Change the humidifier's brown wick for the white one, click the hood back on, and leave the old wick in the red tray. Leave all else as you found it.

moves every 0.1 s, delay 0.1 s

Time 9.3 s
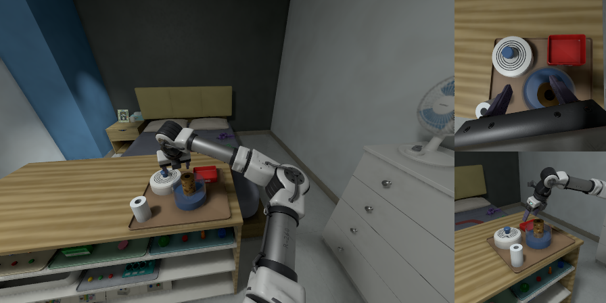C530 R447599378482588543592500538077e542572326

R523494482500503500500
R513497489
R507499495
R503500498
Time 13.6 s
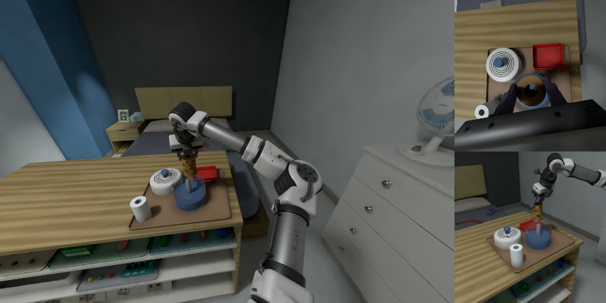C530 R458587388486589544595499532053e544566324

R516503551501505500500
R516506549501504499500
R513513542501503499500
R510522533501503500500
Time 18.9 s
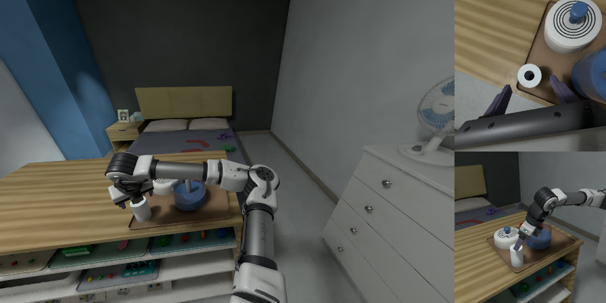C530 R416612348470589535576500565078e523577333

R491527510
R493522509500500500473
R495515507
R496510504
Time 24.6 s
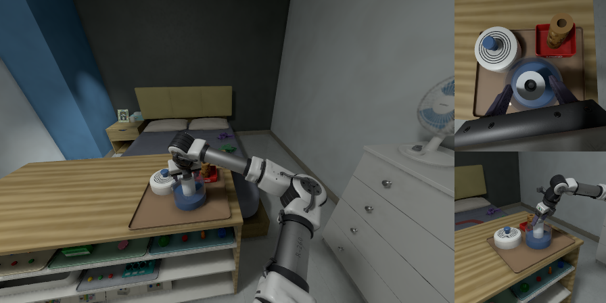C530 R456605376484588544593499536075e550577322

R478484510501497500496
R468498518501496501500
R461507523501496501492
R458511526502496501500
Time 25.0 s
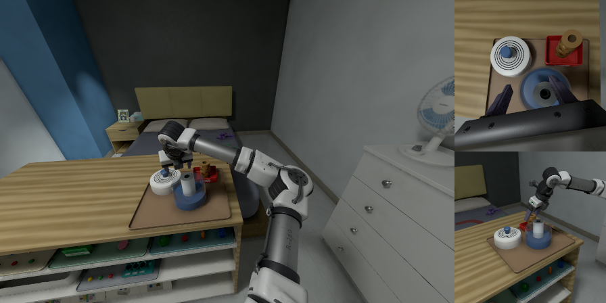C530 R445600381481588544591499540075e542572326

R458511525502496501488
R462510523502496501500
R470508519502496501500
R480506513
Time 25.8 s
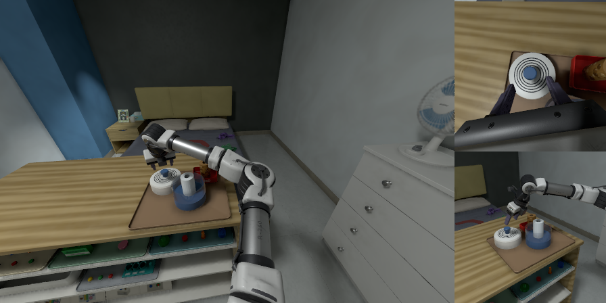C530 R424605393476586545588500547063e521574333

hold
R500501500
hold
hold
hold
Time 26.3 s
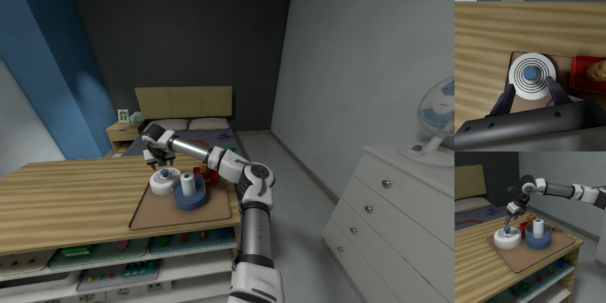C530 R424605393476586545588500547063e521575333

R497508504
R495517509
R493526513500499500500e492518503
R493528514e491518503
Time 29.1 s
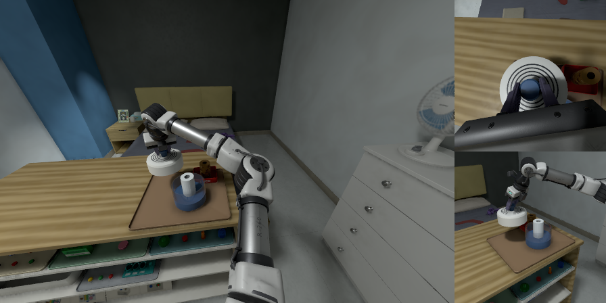C530 R428587396477585547589499545037e519567332

R541494473500505500500e540501489
R544498470499505500500
R543500470499504500500
R537507474500504499500
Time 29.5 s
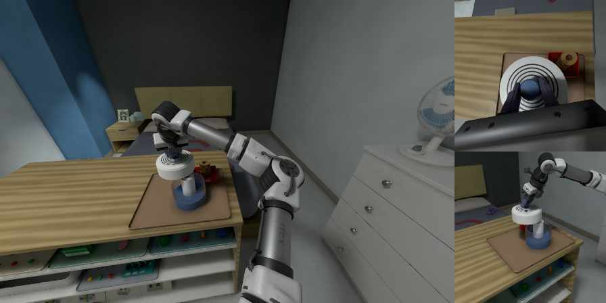C530 R445584384480585548592500539037e535566327

R528514481500503499500
R516517489
R506515496
R501511499
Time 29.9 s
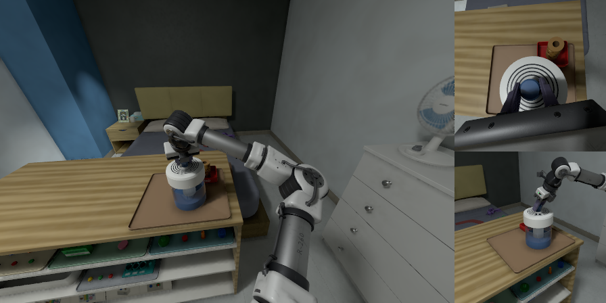C530 R455589378482585549593499536037e548568322

R500506500
hold
hold
hold
R503506501499501503500
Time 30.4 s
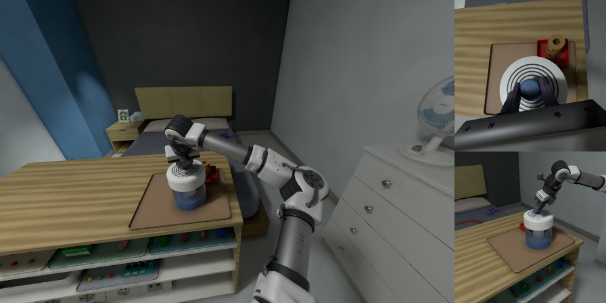C530 R455592378482586549593499536037e548570322

R506512502498501505500
R506514502498500504500
R502510501
R498505499500500501500
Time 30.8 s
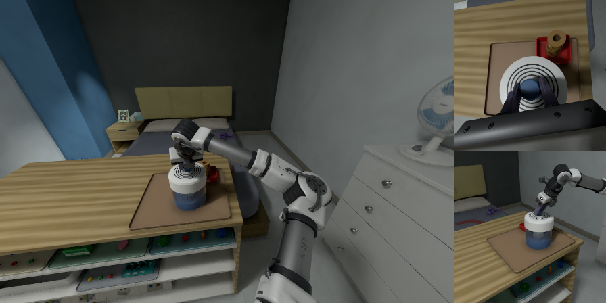C530 R457596378478586547593504536037e551574321

R495502498
R495502498501500498500
R497504499501500496500
R498505499501500497500
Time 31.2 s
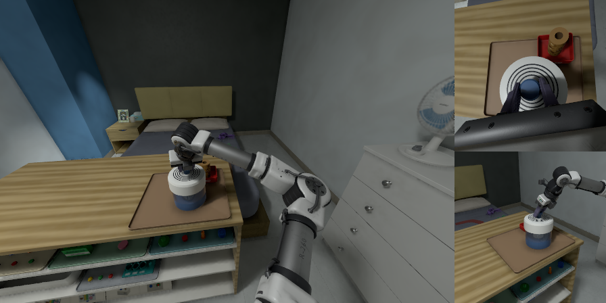C530 R456598378479586547593504536037e550575321

R499505500501500498500
R500503500
R500503500
hold
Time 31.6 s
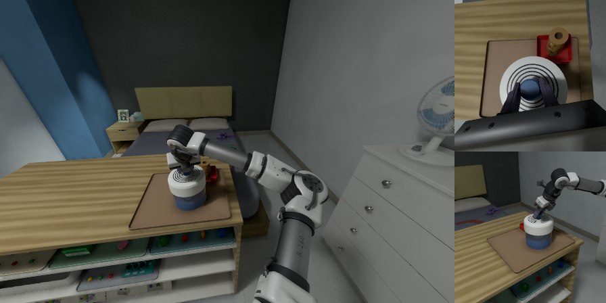C530 R455599378482586548593499536037e549574322

hold
R500507501
R500511501
R499515502
R499519502
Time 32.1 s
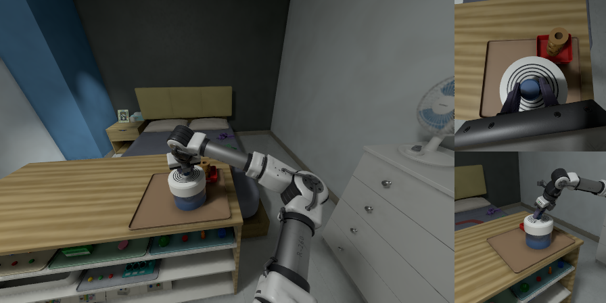C530 R455600378482585549593500536037e549574323

R499523503
R499526503
R499527503
hold
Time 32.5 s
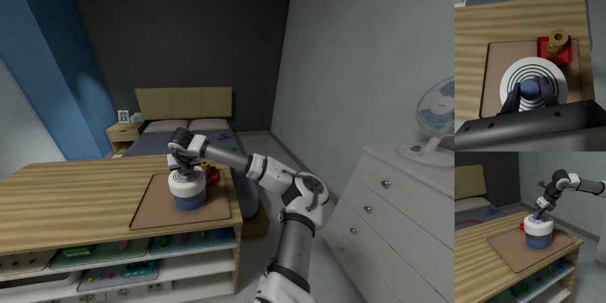C530 R455600379481584551594500535037e550575323

hold
hold
R499518502
R499511501
R500504500e497502502
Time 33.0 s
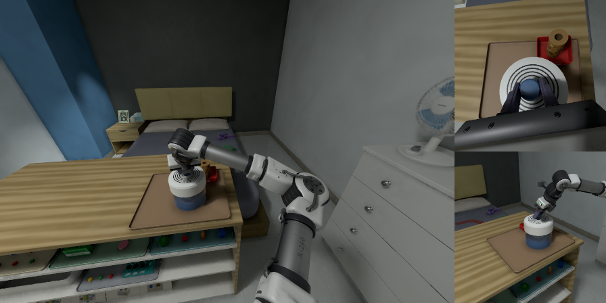C530 R455600379481584551594500535037e550575323

R500499499
R500497499
hold
hold
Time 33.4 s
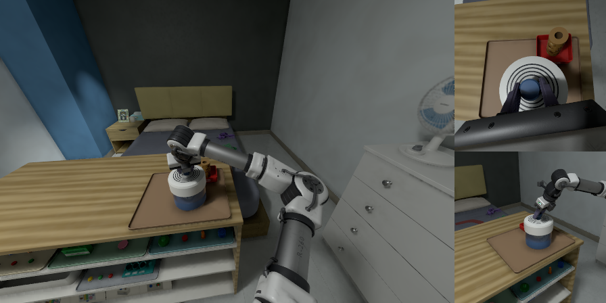C530 R455600378482585549594500535037e550574322

R500497499500500500516
hold
hold
hold
hold
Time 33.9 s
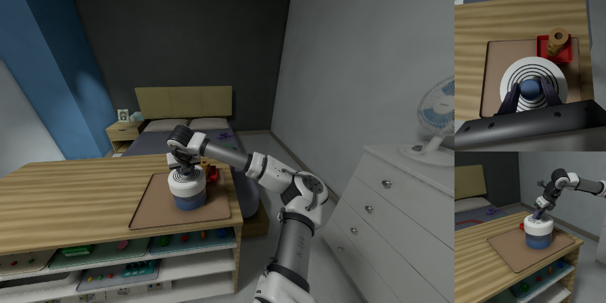C530 R455599378482585549594500535051e550574322

R500502500
R500497499500500499505
R502488496
R503477491500500500510
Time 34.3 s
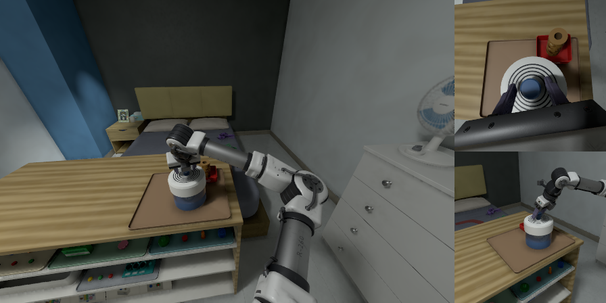C530 R455598377482585549594499535058e549574322

R505466487
R505459485500500500509
R506458485
R505465487499500500503
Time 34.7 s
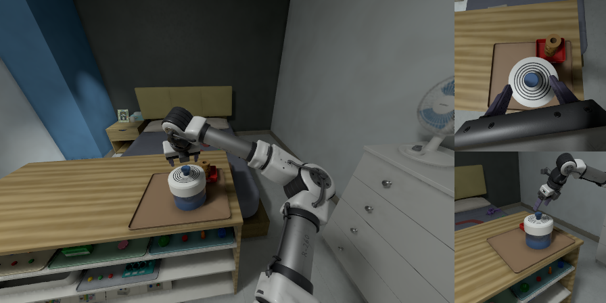C530 R457583372482585549594499535077e550567320

R504474491
R502485495
R501494498
hold
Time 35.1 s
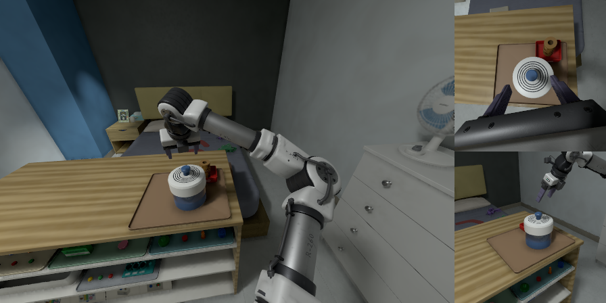C530 R459574368482586548594499535080e550560319

hold
hold
hold
hold
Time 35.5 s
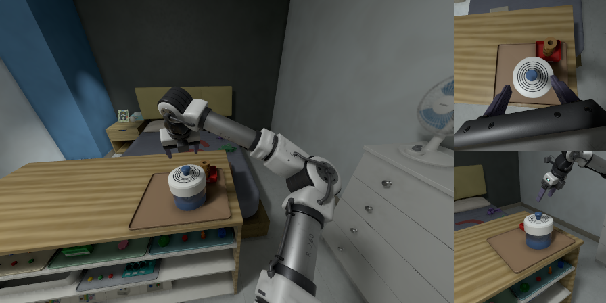C530 R459573368482586548594499535080e550560318

hold
hold
hold
hold
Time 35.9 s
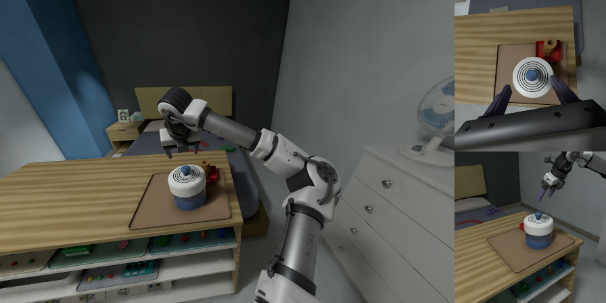C530 R459574368482586548594499535080e550560318

done
